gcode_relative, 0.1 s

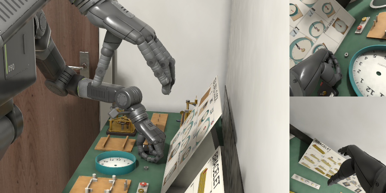R 429 -372 434, 0 0 -100, 100 0 0, 96, tips 15 -12 123, 21 106 124, 4 106 125, -13 107 122, -28 104 102. L 395 252 4, 0 0 -100, -87 50 0, 3, tips 18 -33 105, 18 -59 107, 7 -43 71, -10 -40 63, -21 -39 56. Base. Camera 540 -1077 621, -12 95 -28, 99 13 2

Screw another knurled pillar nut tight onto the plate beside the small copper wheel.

T2 G91 G1 X-0.5 Y1.5 Z9.8 A0.0 B0.0 C2.5 S0.0
